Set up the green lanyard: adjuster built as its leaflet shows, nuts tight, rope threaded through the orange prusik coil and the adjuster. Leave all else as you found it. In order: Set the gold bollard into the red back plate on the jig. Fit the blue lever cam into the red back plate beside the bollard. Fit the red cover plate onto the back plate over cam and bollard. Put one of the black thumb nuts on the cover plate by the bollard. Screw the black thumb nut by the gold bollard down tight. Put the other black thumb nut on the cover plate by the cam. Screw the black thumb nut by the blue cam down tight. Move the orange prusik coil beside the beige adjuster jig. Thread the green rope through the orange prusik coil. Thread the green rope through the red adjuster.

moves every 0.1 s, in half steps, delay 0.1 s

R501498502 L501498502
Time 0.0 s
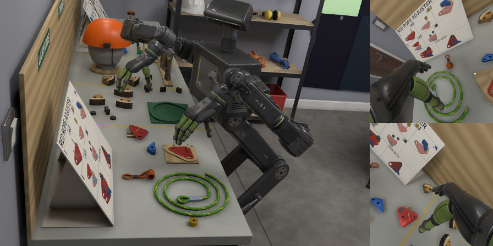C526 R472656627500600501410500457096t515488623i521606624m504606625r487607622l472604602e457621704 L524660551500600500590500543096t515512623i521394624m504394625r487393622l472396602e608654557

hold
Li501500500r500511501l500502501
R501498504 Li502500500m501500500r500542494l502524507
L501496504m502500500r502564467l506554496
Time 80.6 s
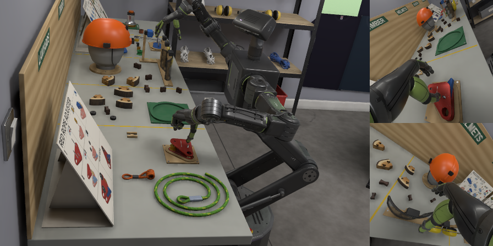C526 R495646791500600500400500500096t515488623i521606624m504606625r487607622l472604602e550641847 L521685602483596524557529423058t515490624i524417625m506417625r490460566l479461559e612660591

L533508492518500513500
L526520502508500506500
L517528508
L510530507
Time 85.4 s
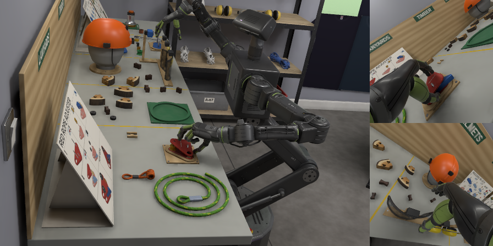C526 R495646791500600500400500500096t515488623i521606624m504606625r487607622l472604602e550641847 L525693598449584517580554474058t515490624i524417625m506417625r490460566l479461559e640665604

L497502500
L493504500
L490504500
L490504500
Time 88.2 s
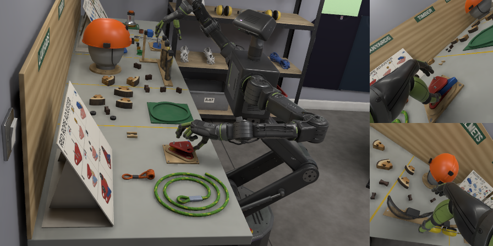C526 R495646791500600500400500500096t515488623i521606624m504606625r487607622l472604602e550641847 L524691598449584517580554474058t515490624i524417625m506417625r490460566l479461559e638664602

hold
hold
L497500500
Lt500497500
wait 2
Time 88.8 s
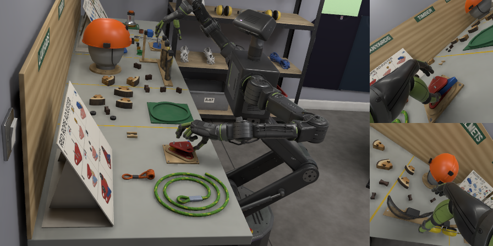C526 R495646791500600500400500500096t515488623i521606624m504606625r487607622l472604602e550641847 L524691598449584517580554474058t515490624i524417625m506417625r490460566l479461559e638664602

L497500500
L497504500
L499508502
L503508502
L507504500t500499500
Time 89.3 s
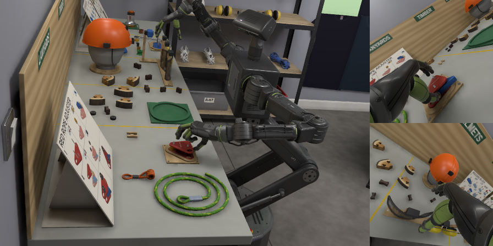C526 R495646791500600500400500500096t515488623i521606624m504606625r487607622l472604602e550641847 L524692598449584517580554473056t515488624i524417625m506417625r490460566l479461559e638665603

L510500500
L510498500
L509498502t500501500
L504498501t500502500
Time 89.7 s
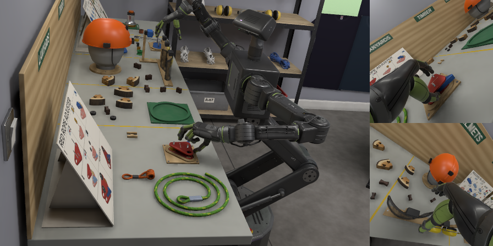C526 R495646791500600500400500500096t515488623i521606624m504606625r487607622l472604602e550641847 L526692598449584517580554473056t515488624i524417625m506417625r490460566l479461559e640665604

hold
hold
hold
L499480502
L499464504500500497500
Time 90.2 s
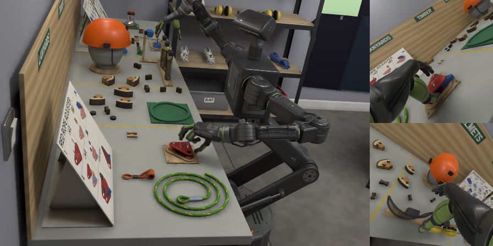C526 R495646791500600500400500500096t515488623i521606624m504606625r487607622l472604602e550641847 L526692598449584517580554474058t515489624i524417625m506417625r490460566l479461559e640665604

L494464508495494486500
L486474512494490475500
L479480514492488471500
L476482515492488471500
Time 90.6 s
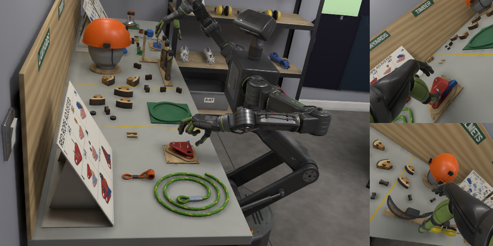C526 R495646791500600500400500500096t515488623i521606624m504606625r487607622l472604602e550641847 L525685599461591511588541477058t515489624i524417625m506417625r490460566l479461559e637654602

L476482515493488470500
L476480515493488470500
L476480515493488470500
L476482515496488469500
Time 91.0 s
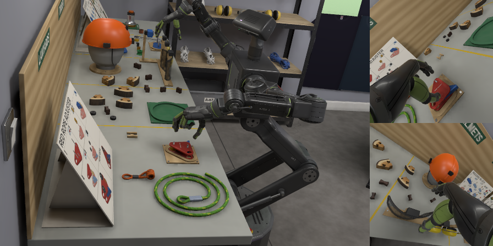C526 R495646791500600500400500500096t515488623i521606624m504606625r487607622l472604602e550641847 L521682602482598503597519483058t515489624i524417625m506417625r490460566l479461559e628643599

L475482514496488469500
L479482512496488472500
L487488508498492483500
hold
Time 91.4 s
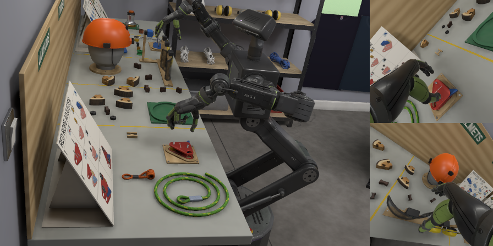C526 R495646791500600500400500500096t515488623i521606624m504606625r487607622l472604602e550641847 L517679604500600500600500491058t515489624i524417625m506417625r490460566l479461559e615643594

hold
hold
hold
hold
Lt500503500i499497500m499505499
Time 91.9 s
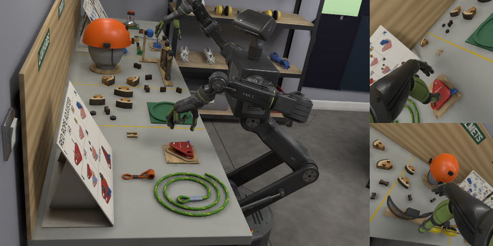C526 R495646791500600500400500500096t515488623i521606624m504606625r487607622l472604602e550641847 L517679604500600500600500491058t515489624i524417625m506417625r490460566l479461559e615643594

Lt500509501i497489501m499518489
Lt500517500i494482500m499536468
Lt500519498i493483498m500533460
Lt500514498i494489497m501519463
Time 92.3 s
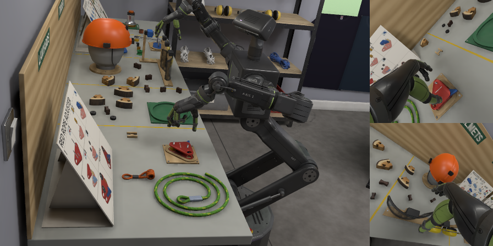C526 R495646791500600500400500500096t515488623i521606624m504606625r487607622l472604602e550641847 L517679604500600500600500491065t515505625i518398625m505451596r490460566l479461559e615643594

hold
hold
Lm500500497
hold
hold
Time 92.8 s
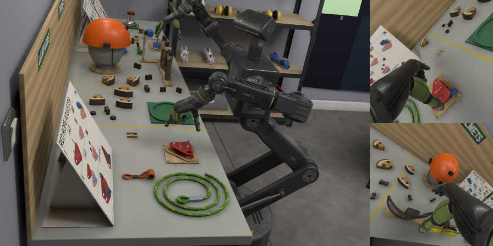C526 R495646791500600500400500500096t515488623i521606624m504606625r487607622l472604602e550641847 L517679604500600500600500491072t515512623i515395624m506456575r490460566l479461559e615643594

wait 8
L500462500t500484501i500511501
L500432500t500483500i500512501
L500446503t500485498i500512500
L500480503t500491492i500512489
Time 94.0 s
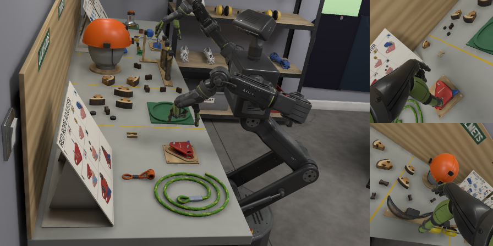C526 R495646791500600500400500500096t515488623i521606624m504606625r487607622l472604602e550641847 L517670604500600500600500491051t515498624i515407625m506456575r490460566l479461559e613644593

Lt501489485i501513484
Lt501490486i501511484
Lt501489490i501509492
Lt499494498i500505499m500500498r500500499l500500499
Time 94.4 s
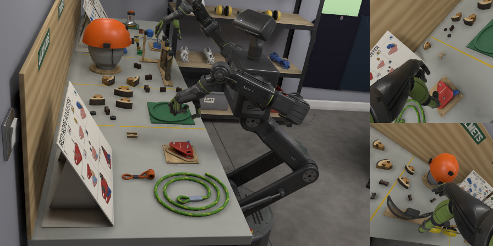C526 R495646791500600500400500500096t515488623i521606624m504606625r487607622l472604602e550641847 L517669604500600500600500491032t516486611i516421610m506456575r490460566l479461559e612644593

Lt500496498i500503499m500500499r499500500l500500501
Lt501493497i501506497m500500499r500500499l500500499
L496502499503498500500t502487495i502512494m500500497r500500497l500500498
L488506496504496501500t500501500i500502500m500500501r500500501l501500500e489514494
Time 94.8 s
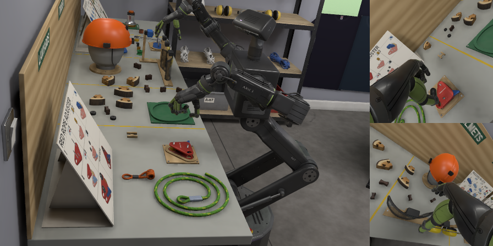C526 R495646791500600500400500500096t515488623i521606624m504606625r487607622l472604602e550641847 L517669604500600500600500491019t516477606i517429606m506456573r490460565l479461559e612644593

L479510494509496502500i499495502l500500501e482524491
L472516494513494502500m500500502r500500502e471536488
L464520495516492502500e462546487
L451524499516492502500e452550487
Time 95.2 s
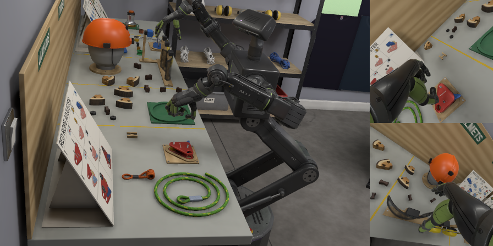C526 R495646791500600500400500500096t515488623i521606624m504606625r487607622l472604602e550641847 L512672603499600508600502496022t516479606i517427607m506457574r490460566l478461559e606652591

L441528506517492500500e440550490
L431528516517492498500e426552495
L421528526517492498500e414548498
L413524540515494496500e405540507
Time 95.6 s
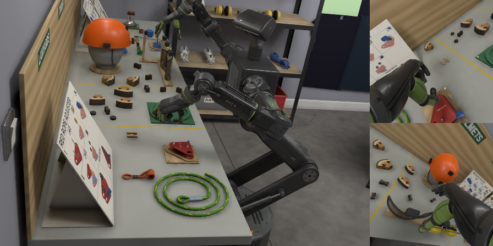C526 R495646791500600500400500500096t515488623i521606624m504606625r487607622l472604602e550641847 L499678605498598521600501502023t516479606i517427607m506457574r490460566l478461559e591663590

L406518552511496496500e396530515
L404508565505496494500e389516525
L404500575502496494500e385502534
L409490582498496493500e389488542
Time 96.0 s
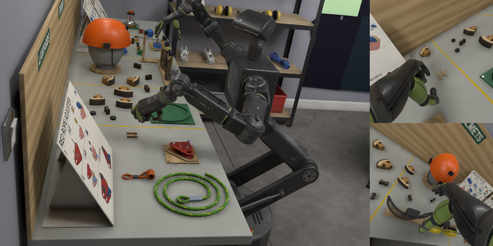C526 R495646791500600500400500500096t515488623i521606624m504606625r487607622l472604602e550641847 L479682617502596528600497505023t516479606i517427607m506457574r490460566l478461559e567666595

L415482584492496494500e397476548
L422472584487496498500e406466552
Re500500500 L429466582483496500500e415460557
L439462575482494501500e426456559
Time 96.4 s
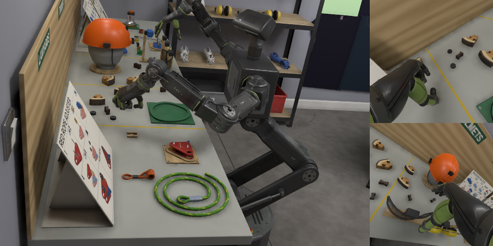C526 R494646791500600500400500500096t515488623i521606624m504606625r487607622l472604602e550641847 L462679633505597523599493507023t516479606i516427607m506457574r490460566l478461559e551662603

L451458566480492503500e441452556
L460458557480492503500e452454554
L469460549482492504500e460460550
L477466538485494504500e471468543
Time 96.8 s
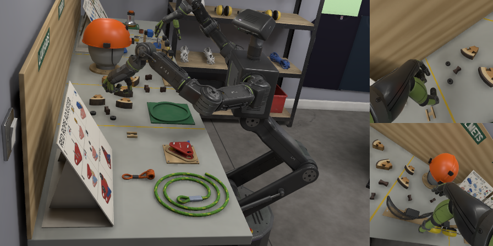C526 R495646791500600500400500500096t515488623i521606624m504606625r487607622l472604602e550641847 L451670647504599509599495513023t516479606i516427607m506457574r490460566l478461559e537652615

L485470526488494506500e479474532
L492480517492496504500e487484520
L497488508e494492511
hold
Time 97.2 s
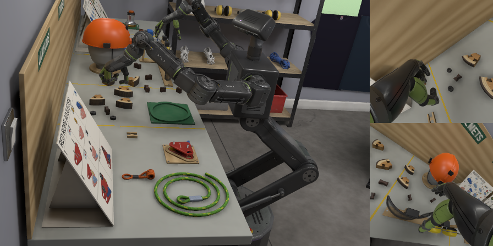C526 R495646791500600500400500500096t515488623i521606624m504606625r487607622l472604602e550641847 L446664653500600500598499517023t516479606i516427607m506457574r490460566l478461559e532646623

hold
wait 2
L503498500
hold
L506498499
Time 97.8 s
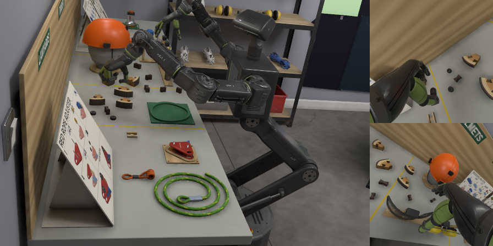C526 R495646791500600500400500500096t515488623i521606624m504606625r487607622l472604602e550641847 L446664653500600500598500517023t516479606i516427607m506457574r490460566l478461559e532646623

L507498498
hold
hold
hold
L501546498499500502500
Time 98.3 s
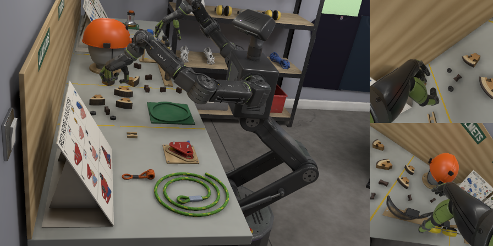C526 R495646791500600500400500500096t515488623i521606624m504606625r487607622l472604602e550641847 L447664653500600500598500517023t516479606i516427607m506457574r490460566l478461559e532646622

L501592498
L501616496
L500604497e509544482
L501564498e504526491
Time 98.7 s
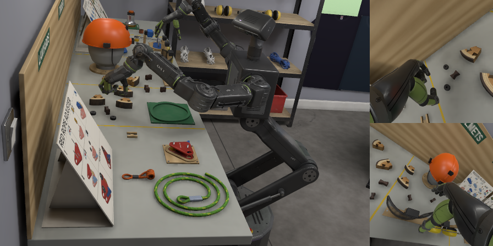C526 R494646791500600500400500500096t515488623i521606624m504606625r487607622l472604602e550641847 L446683653500600500599500517023t516479606i516427607m506457574r490460566l478461559e534657618

Le502510497
L504500501
hold
L503502500500498500500
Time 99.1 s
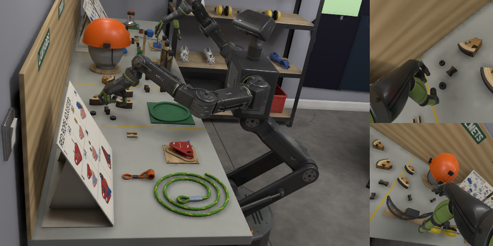C526 R495646791500600499400500500096t515488623i521606624m504606625r487607622l472604602e550641847 L447689653500600500599500517023t516479606i516427607m506457574r490460566l478461559e535658617

L506526502
L509550504
L508552503
L505538504
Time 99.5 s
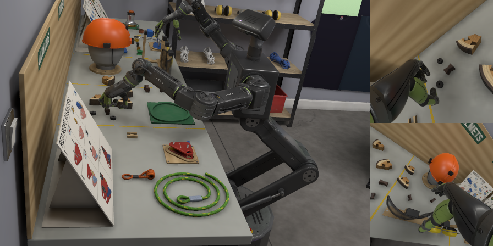C526 R495646791500600500400500500096t515488623i521606624m504606625r487607622l472604602e550641847 L448696654500600500598500518023t516479606i516427607m506457574r490460566l478461559e536662616

L503532500
L501530498
L503518500
L503504500500498500500
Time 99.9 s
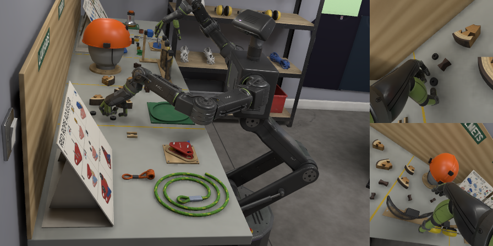C526 R495646791500600500400500500096t515488623i521606624m504606625r487607622l472604602e550641847 L448703654500600500598500517023t516479606i516427607m506457574r490460566l478461559e536665616

hold
hold
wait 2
L501500498
hold
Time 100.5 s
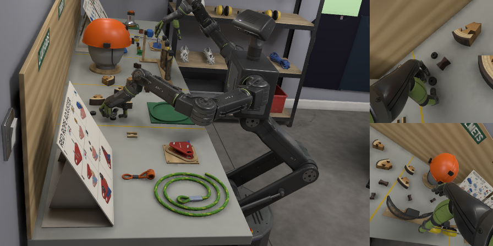C526 R495646791500600500400500500096t515488623i521606624m504606625r487607622l472604602e550641847 L448703654500600500598500518023t516479606i516427607m506457574r490460566l478461559e536665616

L503502500t501495500i501505500
hold
hold
Li500505500
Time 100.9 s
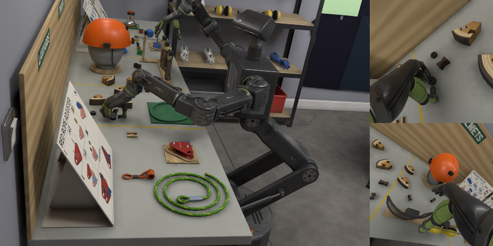C526 R495646791500600500400500500096t515488623i521606624m504606625r487607622l472604602e550641847 L448704654500600500598500518016t517475606i517431607m506457574r490460566l478461559e536666616

Lt500499500
Lt500498500i500505500
Lt500497500i500505500
Lt500496500i500505500
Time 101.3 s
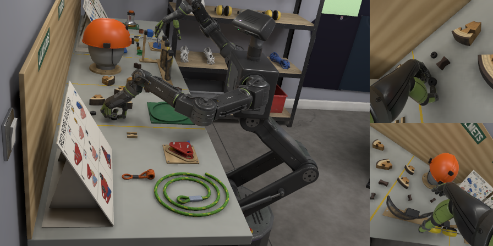C526 R495646791500600500400500500096t515488623i521606624m504606625r487607622l472604602e550641847 L448704654500600500598500518011t517473607i518436608m506457574r490460566l478461559e536666616

Lt500501500i500501500
Lt501498498i501503498m500500499r500500499l501500499
L500500500m500500497r500500497l501500498
Lt501495498i501504498l501500497
Lm500500497r500500497
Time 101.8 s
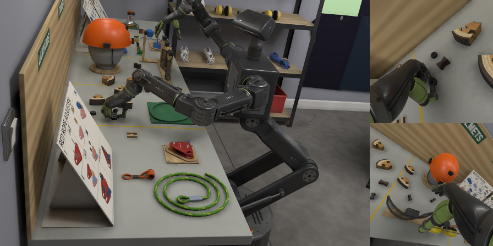C526 R495646791500600500400500500096t515488623i521606624m504606625r487607622l472604602e550641847 L448704654500600500598500518010t518472606i518437607m506457572r490460564l479461558e536666616

Lt499497499m500500497l500499498
L501502498i500505498r500499498
Lr500499498l500499498
hold
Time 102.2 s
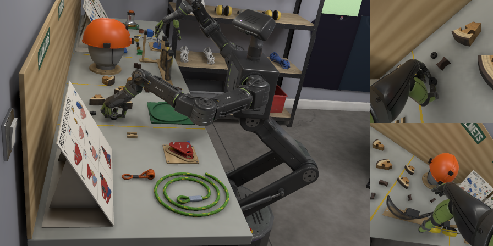C526 R495646791500600500400500500096t515488623i521606624m504606625r487607622l472604602e550641847 L448704654500600500598500518010t518471606i518436608m506457569r490459561l479460555e536666616

Lm500499499r500499498
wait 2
L503490500
L503476500
L503450500
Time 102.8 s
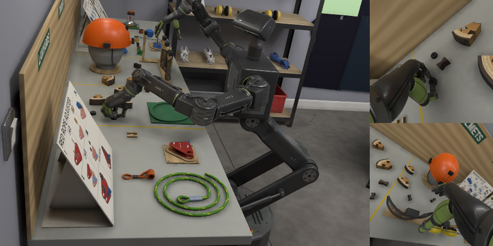C526 R494646791500600500400500500096t515488623i521606624m504606625r487607622l472604602e550641847 L448702654500600500598500518010t518471607i518437608m506456568r490458560l479460554e536665616

L504428498t499496498i501506497m500500499l500500499
L509418494500498500500t500495498i502508497m500500498r499500499
L518422486500492500500
L538444469500468500500t500493497i501509497m500500498r500499498l500499499e512468487
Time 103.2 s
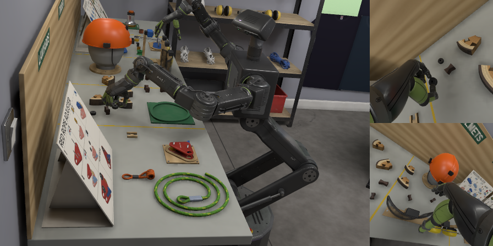C526 R495646791500600500400500500096t515488623i521606624m504606625r487607622l472604602e550641847 L449686653500600500598500521010t518471607i518437608m506456566r490458559l478460553e536659616

L557468453501442498500e521478478
L570482440498428499500i501509495m500499498r500499498l500499498e526486475
L575490436498426499500e524488478
L576492435498426499500e523492480
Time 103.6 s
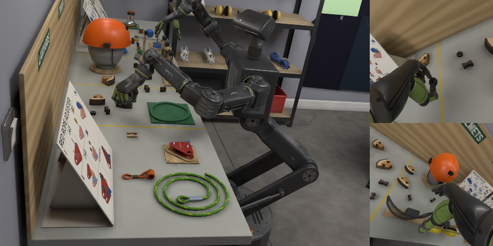C526 R495646791500600500400500500096t515488623i521606624m504606625r487607622l472604602e550641847 L463681642499600500577501563010t518471607i518437608m506455564r490457557l478458552e541655611

L576496435500426497500e524480481
L575498436500426497500e530464480
L577502437500426497500e536458479
L578506436500426497500e539450481
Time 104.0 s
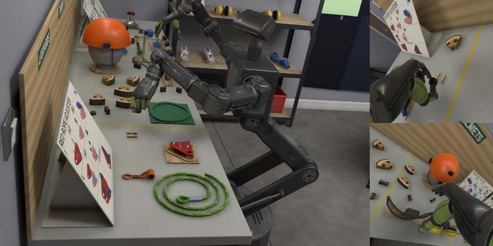C526 R494646791500600500400500500096t515488623i521606624m504606625r487607622l472604602e550641847 L479681628499600500534500594010t518471607i518437608m506455564r490457557l478458551e548649606

L578510436500426497500e544436485
L578514436500426497500e546436489
L578518436500426497500e544448491
L575520436500426497500e542460491
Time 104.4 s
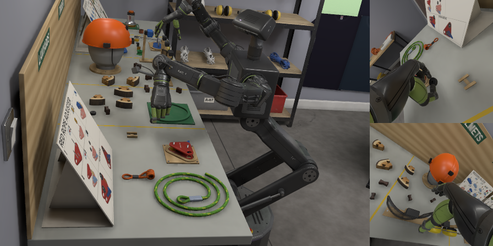C526 R495646791500600500400500500096t515488623i521606624m504606625r487607622l472604602e550641847 L495684614500600500481500598010t518471607i518437608m506455564r490457557l478458551e557637603

L574520438500426497500e539470491
L575522436501426498500e538480489
L570522440501432498500e537490487
L545514463500456497500e523494492
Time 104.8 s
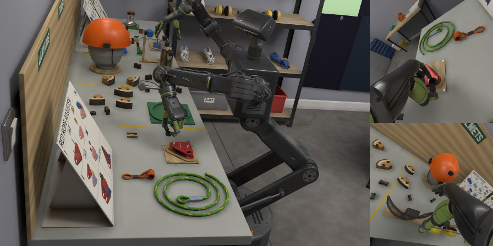C526 R495646791500600500400500500096t515488623i521606624m504606625r487607622l472604602e550641847 L509688602500600500438500579010t518471607i518437608m506455564r490457557l478458551e564633601

L517504488
hold
hold
hold
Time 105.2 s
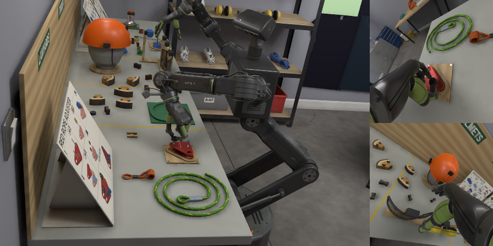C526 R495646791500600500400500500096t515488623i521606624m504606625r487607622l472604602e550641847 L512690599501600500429501570010t518471607i518437608m506455564r490457557l478458551e567632600

hold
hold
L500498500
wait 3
L500500503500500503500
L500500507
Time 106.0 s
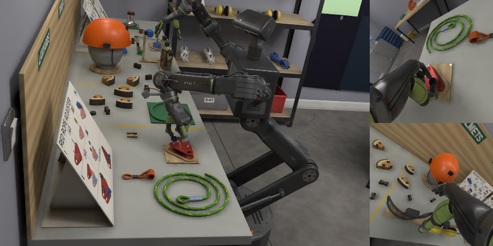C526 R495646791500600500400500500096t515488623i521606624m504606625r487607622l472604602e550641847 L512690599500600500429500570010t518471607i518437608m506455564r490457557l478458551e567632600

L501502508
L501506506500498500500
L502510501
L500510500
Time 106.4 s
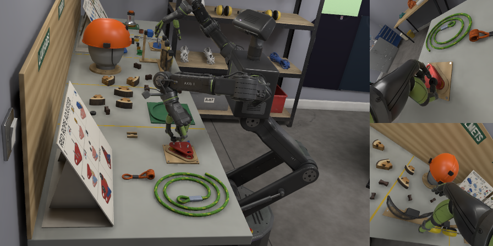C526 R495646791500600500400500500096t515488623i521606624m504606625r487607622l472604602e550641847 L512691600500600500428500569010t518471607i518437608m506455564r490457557l478458551e566633600

L500510500
L502508501
L502498501
hold
